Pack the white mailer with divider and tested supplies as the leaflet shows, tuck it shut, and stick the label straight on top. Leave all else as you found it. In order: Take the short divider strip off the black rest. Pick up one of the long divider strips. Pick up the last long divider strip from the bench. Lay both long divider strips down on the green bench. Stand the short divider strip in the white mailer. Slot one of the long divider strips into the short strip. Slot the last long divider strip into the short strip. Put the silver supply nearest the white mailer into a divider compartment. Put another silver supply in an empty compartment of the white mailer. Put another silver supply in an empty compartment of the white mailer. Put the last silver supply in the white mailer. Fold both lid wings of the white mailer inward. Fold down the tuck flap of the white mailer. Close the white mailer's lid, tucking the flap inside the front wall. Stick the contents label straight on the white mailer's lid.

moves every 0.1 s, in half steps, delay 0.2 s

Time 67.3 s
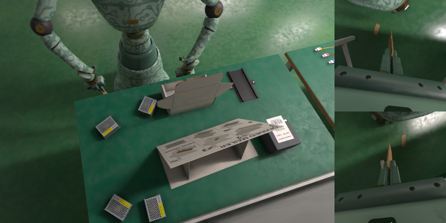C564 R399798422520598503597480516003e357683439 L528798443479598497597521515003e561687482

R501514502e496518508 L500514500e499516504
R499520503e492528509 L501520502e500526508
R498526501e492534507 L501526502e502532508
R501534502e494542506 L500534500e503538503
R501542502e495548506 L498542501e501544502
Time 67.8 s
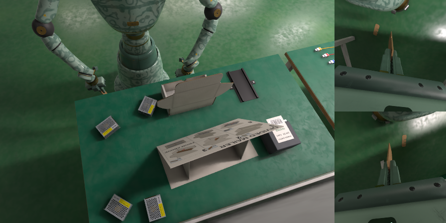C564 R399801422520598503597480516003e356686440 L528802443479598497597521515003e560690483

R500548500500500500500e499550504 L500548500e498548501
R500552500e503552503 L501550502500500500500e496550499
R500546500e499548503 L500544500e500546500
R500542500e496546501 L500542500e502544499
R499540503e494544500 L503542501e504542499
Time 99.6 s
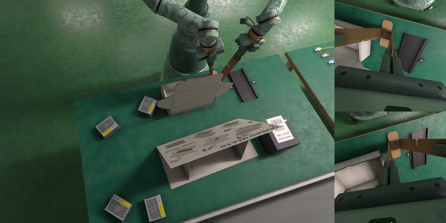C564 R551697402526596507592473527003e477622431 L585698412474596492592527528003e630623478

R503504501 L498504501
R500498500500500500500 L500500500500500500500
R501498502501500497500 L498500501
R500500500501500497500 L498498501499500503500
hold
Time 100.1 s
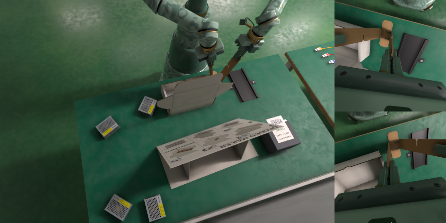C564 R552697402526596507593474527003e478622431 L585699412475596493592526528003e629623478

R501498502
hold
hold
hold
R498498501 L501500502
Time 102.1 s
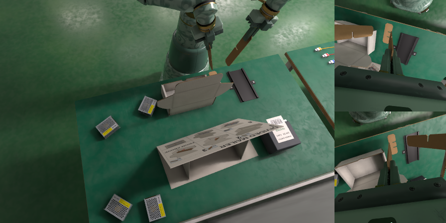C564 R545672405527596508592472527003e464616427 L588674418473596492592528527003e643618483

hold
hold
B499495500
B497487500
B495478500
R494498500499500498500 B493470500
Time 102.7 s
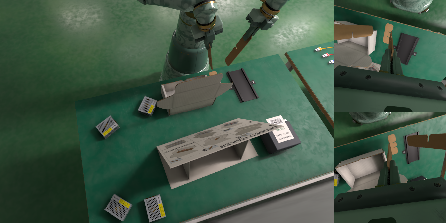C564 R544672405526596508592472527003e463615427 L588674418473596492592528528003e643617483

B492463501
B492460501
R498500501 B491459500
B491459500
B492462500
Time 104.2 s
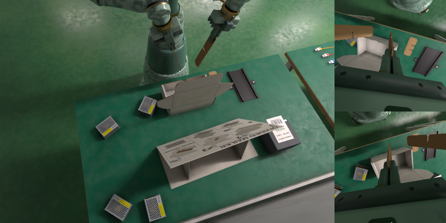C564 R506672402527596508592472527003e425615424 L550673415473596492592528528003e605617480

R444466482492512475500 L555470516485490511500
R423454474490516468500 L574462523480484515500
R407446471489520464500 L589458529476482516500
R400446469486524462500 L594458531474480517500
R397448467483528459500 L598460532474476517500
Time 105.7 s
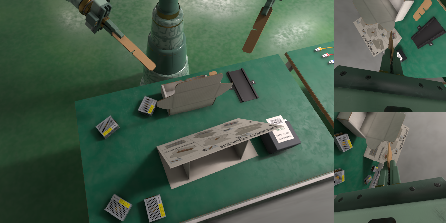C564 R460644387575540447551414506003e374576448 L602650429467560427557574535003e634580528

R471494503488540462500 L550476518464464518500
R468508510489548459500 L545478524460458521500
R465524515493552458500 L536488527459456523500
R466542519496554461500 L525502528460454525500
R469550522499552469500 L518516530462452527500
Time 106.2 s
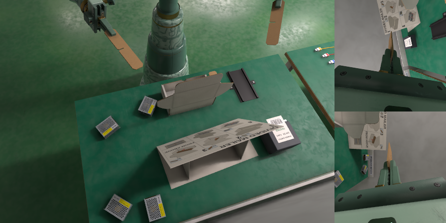C564 R453644388560511420522402503003e374585455 L613645433485529405533592523003e609604551

R479544521502540479500 L513530536469452527500
R488530514502524487500 L507538536476456524500
R494516506502510493500 L503536529483468520500
L499526517489480512500
R502500499500500500500 L498512507495490506500
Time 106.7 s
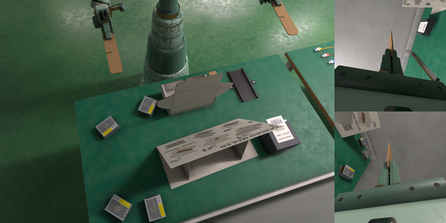C564 R446654393529500404500400500003e383606471 L616652443523502403504600503003e560626548

hold
hold
L500500500
hold
R500504500e503508510 L502506499
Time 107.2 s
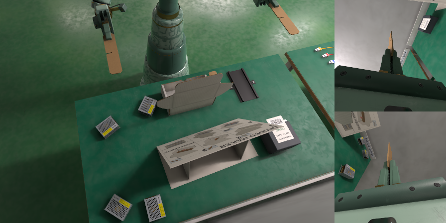C564 R447654393529500404500400500003e384606472 L616654444529500404500600500003e551627544

R500514500e504518511 L502514499e505514503
R500524500e502528506 L500522500e506524505
R500532500e501534504 L500532500e501532504
R500540500e501540504 L500540500e499538498
R500548500e505546503 L500548500e498542494
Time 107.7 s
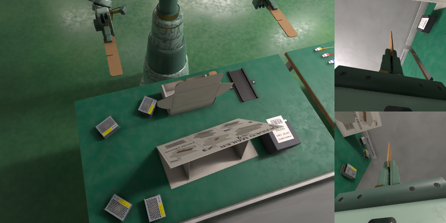C564 R447658393529500404500400500003e384610473 L616658444529500404500600500003e552630544

R500548500e505546503 L500550500e498542494
R501546502e503544503 L500546500e499542496
R501542502e501542502 L500540500e500540500
R500540500e501542502 L500540500e500540500
R499540498e501540502 L500542500e499540498
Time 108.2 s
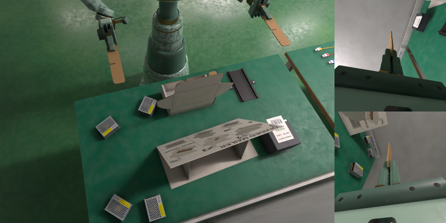C564 R447672393529500404500400500003e385624474 L616672444529500404500600500003e552644543

R500540500e500540500 L500540500e497540499
R500540500e500540500 L500540500e498540501
R500542500e501542502 L500542500e500540500
R500542500e501540502 L500540500e500540500
R500542500e500540500 L500542500502500499500e499540498
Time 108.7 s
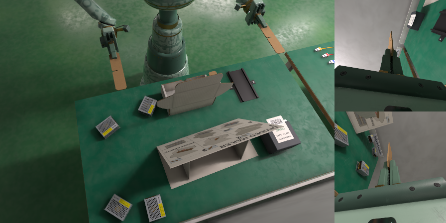C564 R447682393529500404500400500003e385633474 L616682444529500404500600500003e551652543

R500540500e500540500 L501540502e497540499
R500540500e500540500 L500540500e499540498
R500538500e500538500 L500540500e500538500
R500540500e500538500 L500540500e499538496
R500538500e500538500 L500538500e499538498
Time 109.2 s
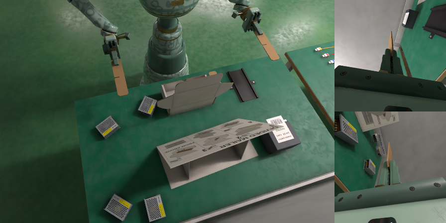C564 R447695393529500404500400500003e386646474 L616695444529500404500600501003e551665542

R500542500e500540500 L500542500e499540496
R501542502e500540500 L500542500e499540498
R500542500e500540500 L500540500e499540498
R500542500e500540500 L500542500e499540496
R500542500e502540499 L501542502e498540494
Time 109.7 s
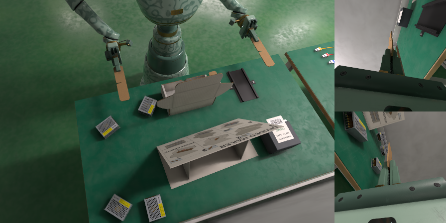C564 R447705393529500404500400500003e386655474 L616705444529500404500600501003e551674542

R500538500e500538500 L500540500e499538496
R500536500e499536498 L500538500e499538498
R500532500e497534499 L500532500e500536500
R500526500e496528499 L500524500e501532502
R500518500e499520503 L500516500e500520500
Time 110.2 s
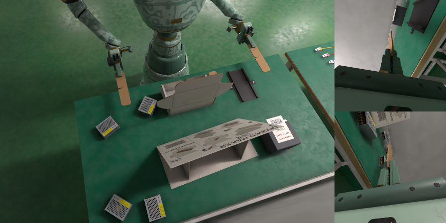C564 R447716393529500404499400500003e386666474 L616716444529500404500600501003e551685541

Re501508504 L500506500498500501500e499510498
hold
hold
L500502500
hold
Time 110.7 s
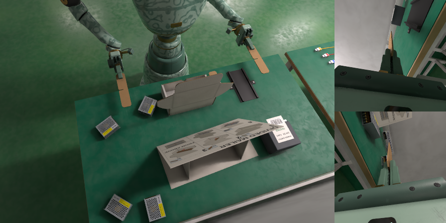C564 R447719393529500404499400500003e386670474 L616719444529500404500600500003e551689541

hold
R499508503 L500506500
R501518502 L500514500
R501534502 L500528500
R501550502 L501542502
R501552502 L501546502
R501544502 L501548502
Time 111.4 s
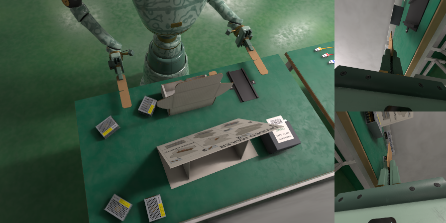C564 R447723393529499404499400500003e388673474 L616722444529500404500600500003e550690539

R501530502 L501540502
R500518500 L500532500
L500520500
L500512500
hold
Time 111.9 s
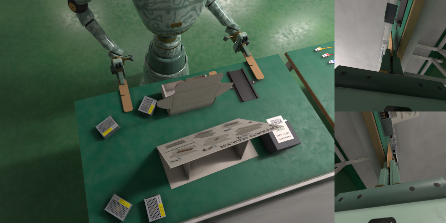C564 R446733393529499404499400501003e393679474 L616733445529500404500600500003e551694533

hold
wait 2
R500500500 L501500502
R500502500 L501502502
R500504500 L500504500
R500504500 L500504500
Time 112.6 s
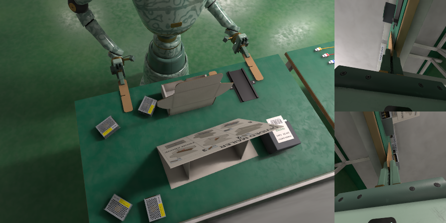C564 R446734393529500404500400500003e393679474 L616735445529500404500600500003e551694532

R500504500 L500504500
R500504500 L500504500
R501504502 L500504500
R501504502 L500504500
R500500500 L500500500
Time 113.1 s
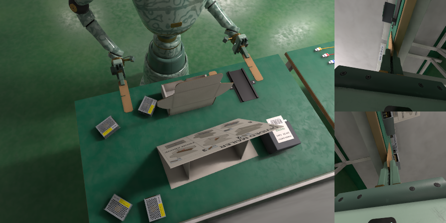C564 R446734393529499404499400501003e394679474 L616736445529500404500600500003e551694531

hold
hold
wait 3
R500500500501500502490
R500500500501500502525 L500500500500500500525
hold
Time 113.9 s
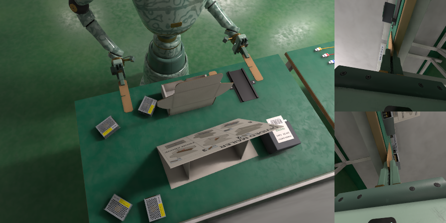C564 R446734393529499404500400501003e394679474 L616736445529500404500600500003e551694531

hold
hold
R499500503
R499500509 L498498507
R495498516 L495500516
R491498530 L491500530
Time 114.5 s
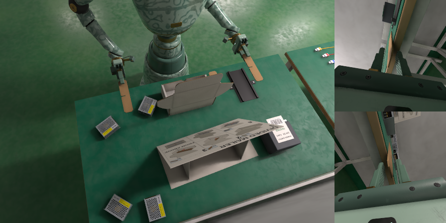C564 R446735394529500404500400500028e394679474 L616736445529500404500600500028e551695531

R487500540 L486500542
R487500546 L485498547
R487498544 L487500544
R489498533 L489500533
R492500521 L494500521
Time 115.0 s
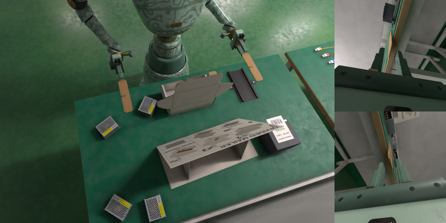C564 R444735403529500404500400500028e392677478 L613736455529500404500600500028e548692536

R497500511 L497500509
hold
R500500500 L500500500
hold
R498498501 L499498498501502497506
R494490502493498504500 L489490491500506494500
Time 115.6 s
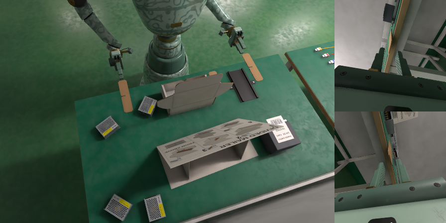C564 R442735407529500404500400500028e391675480 L612736458529500404500600500028e546690538

R485480507483494512496 L473480479500512487521
R473464515469488522500 L450464461500522475500
R464450520458484532500 L431450448501532464512
R461442523451480537500 L421444443499538458500
R462442527447480538500 L415444443498540454500e512496513
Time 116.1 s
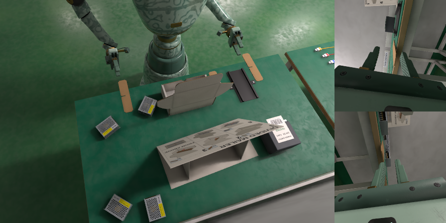C564 R438729410536488407512402517024e389673480 L604730452517497401514599499061e546690539

R470444524444482536500 L410448449497542451500
R479446521442484537500 L410452455496542449500
R487448519441486538500 L413460463494542447500
R493452517440486536500 L414466468494542447500
R495456516442488535500 L417474476492540448500
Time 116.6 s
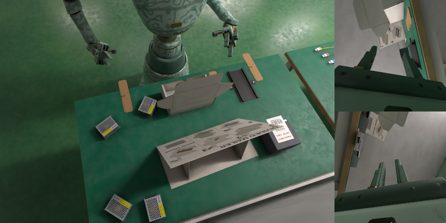C564 R430714416559464428536432564024e385667480 L581716439478496403553583484062e548689541

R497458518441490533500 L423480480491540446500
R499464517441490531500 L429486487489540447500
R503468516439490532500 L434492491489538447500
R505470515438492530500 L442498495487538445500e523510486
R505472515440492529500 L449502497485538446500
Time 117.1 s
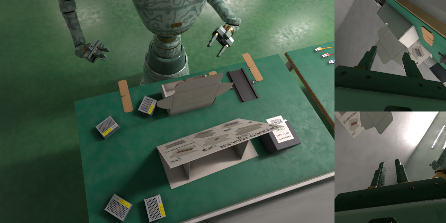C564 R430703421579455459541489591024e382664478 L559711433444508418575547453062e554690540

R504476513440492529500 L458508499486536448500
R505480509438492528500 L464512499485534446500
R506484506437492526500 L471514501485534446500
R508488506437492526500 L479516500483534447500e524512478
R509490503437492526500 L487520500483534447500e520512477
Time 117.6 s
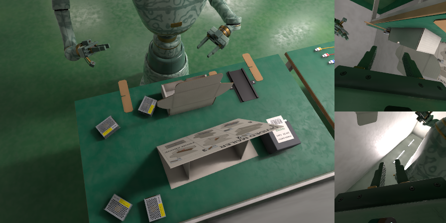C564 R431696424594466493527557578024e379658474 L546713433428533439564496423062e563694535

R508492500437490526500 L492522500483534447500e522512476
R509492495439490526500 L499522498483532447500
R510494491438490524500 L505524494483532447500
R510498486436490522500 L510522493483532445500
R510498484438490524500 L517520493481532445500e514506477
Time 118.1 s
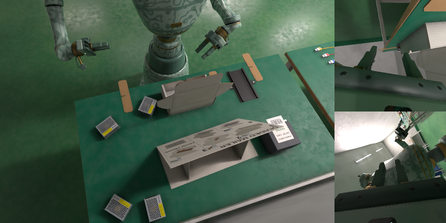C564 R434694424599489512505592538024e376653473 L545718432433557452530461413062e567696530

R510498480438488524500 L522520491483532447500e510506478
R512498477438488524500e500498506 L524518488483530447500
R514498470438486524500e505512509 L529514485483530445500
R514498464438486524500 L531510484483530445500
R515498460438486524500 L533506483483530445500
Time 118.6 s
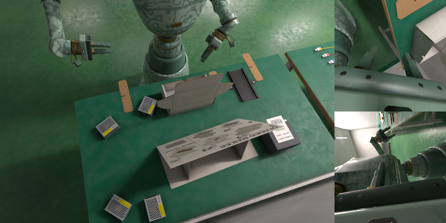C564 R437694418595525520481594473024e375651473 L551724429457580458472444422062e572698523

R516496457439486526500 L534504481483530445500
R522494451439484526500 L534498481484530444500
R528492443439484526500 L532494482484528444500e522500485
R534488435439484527500 L529490480484528444500e521498487
R540486429441484527500 L528484481484528444500e527496487
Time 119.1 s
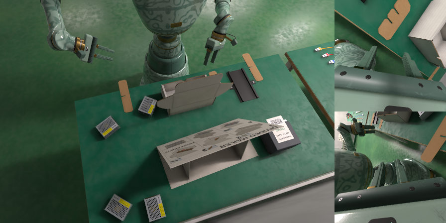C564 R442693407584553512471562427024e375651470 L559725424486587453430457443062e579698519

R542484426443484526500 L524482482485528446500e529496487
R539484431447484525500 L520482483488526449500e529496487
R530488449460488519500 L513484488490518461500
R519492467474494512500 L508488493492512475500
R508496487487498506500
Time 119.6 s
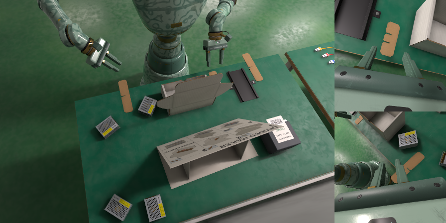C564 R453689387567573488476506403024e374644453 L565721419516579440405496469062e587697515

R503498497 L500498500
L500498500500500500500
hold
L500500500
hold
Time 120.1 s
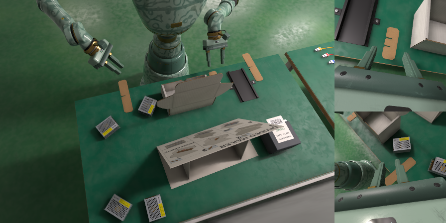C564 R454689385565575485477500403024e374643451 L566720419518577438404500472062e588697515

L499506498
L500516494
L501532489
L500550485
L500556485
L500550487
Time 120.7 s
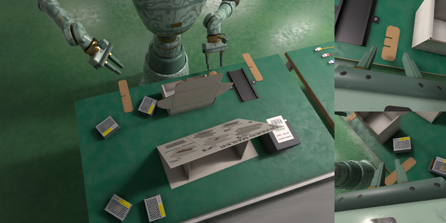C564 R454689385565575485477500403024e374643451 L566725417518577439404500472062e589697514

L500536494500502500500
L499522498
L500510500
hold
L500508500501500502478
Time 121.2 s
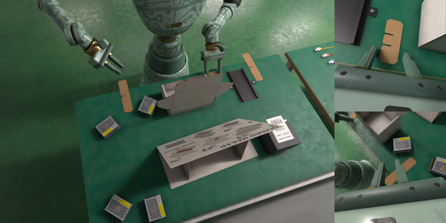C564 R454689386565574485477500403024e374643451 L566735415518576438404501473062e591696512

hold
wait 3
L497508499501500504495
hold
hold
L498496501
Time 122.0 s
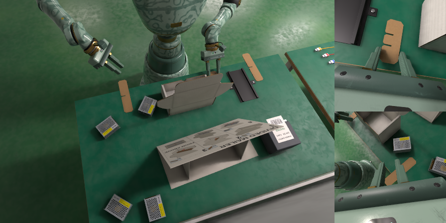C564 R454689386565575485477500403024e374643451 L566735415519576438404501472043e590697512

L497480505
L498454513
L494438521
L494446521e481504512
L497464516
L498482507
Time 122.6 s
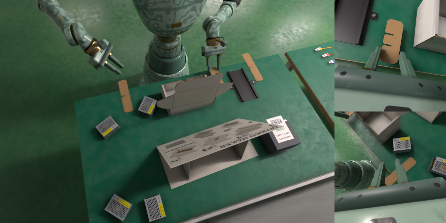C564 R454689385565575485477500403024e374643451 L565727417517577438404500473043e590696514

L501494502
hold
hold
hold
R500500500e506520505
Re511542509
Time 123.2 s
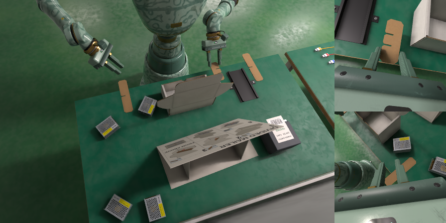C564 R454689385565575485477500403024e374643451 L565722419518577438404500472043e588697515

Re516556512
R501500502e522560510
R503500501502500499500e524558509
Re516538505
hold
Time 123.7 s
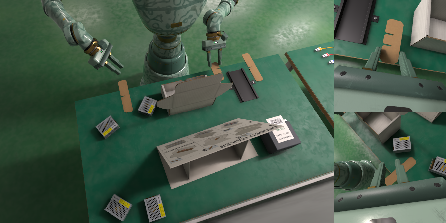C564 R454689385565575485477500403024e377654454 L565722419518577438404500472043e588697515

hold
hold
R516498499 L515490493491502497500
R537494499499498498500 L533478483480502490500
R566490498499496498500 L554460471464504484500
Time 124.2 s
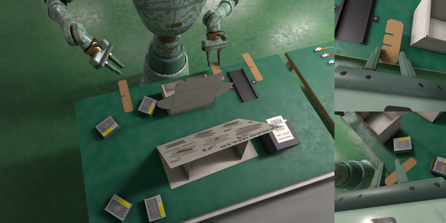C564 R454689385565574485477501403024e379659454 L565722419518577438404500472043e588697515

R589488497501494496500e524512438 L567444460449508478500
R602484497500492494500e540528429 L563434455443514472500
R609484499500492494500e554540426 L548428453443518466500
R611484499498494494500e567546426 L529424457444520461500
R610482497498494494500e578546429 L511426461447524458500
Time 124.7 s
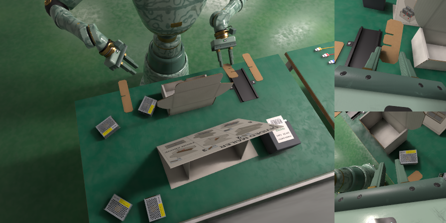C564 R472687385567573488481501402024e384662441 L579710410523546415403507477043e605688519

R611482499500492494500e586542433 L496430466451526457500
R609484499501492496500e590534438 L485436471456528453500
R604486499501494496500 L471442475459530450500
R596486499500494494500 L464450478463532449500
R573488500 L454458479469532447500
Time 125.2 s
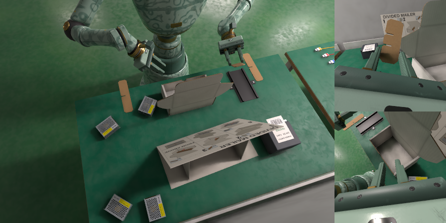C564 R504683383571570493488502401024e410674419 L580690399506491401409541491043e614682515

R548492500499498498500 L448466481472530444500
R523496501499498498500 L442476483477530440500
L436486482481530439500
L433494481485530438500
L431504480488528437500
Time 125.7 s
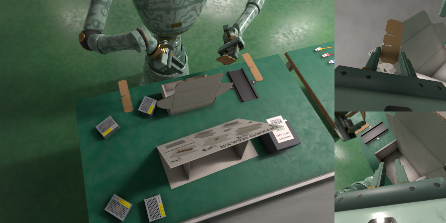C564 R518681383573569495491502400024e419675413 L569681394471472408435576497043e621677504

L428512477492526435500
L425520473497524436500
L421524470501522437500
L423526470502518441500
L440520477502514453500
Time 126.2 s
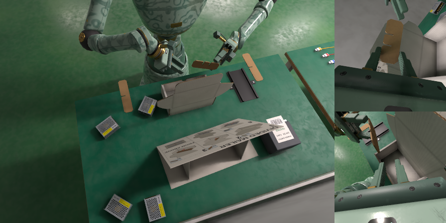C564 R518681383573568495491502400024e419675413 L550684388438492422488599499043e625671488

L462512485503508470500
L481506493502504485500
hold
hold
L498498501
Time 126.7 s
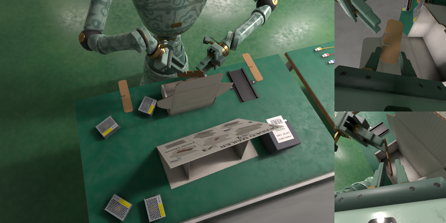C564 R518681383573568495491502400024e419675413 L537689382431517429524597500043e621672477

R501500502
R505506503
R511512503
R520520504
R527528506501500497500
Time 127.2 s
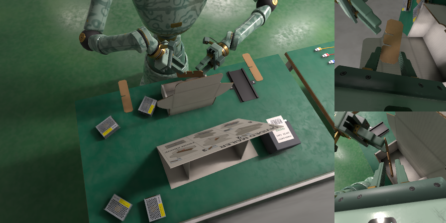C564 R518682383573568495491502400024e420676414 L537689382431517430525597500043e621672476

R526528504
R524522503
R517514501
R511508501
hold
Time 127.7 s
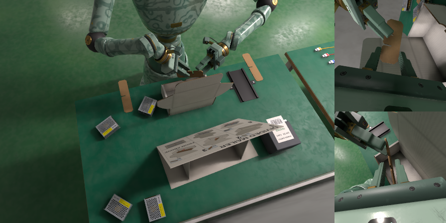C564 R525689384574567495491503400024e424679415 L537689382431517430524597500043e621672476

hold
R498500501500500500494
hold
R500498500500500500494
R500498500
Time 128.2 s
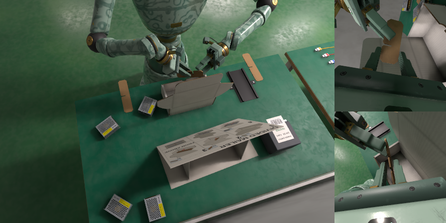C564 R526690383574567495491502400018e425680415 L537689382431517430524597500043e621672476

R500498500500500500496
hold
R501500502500500500497
hold
R499500503
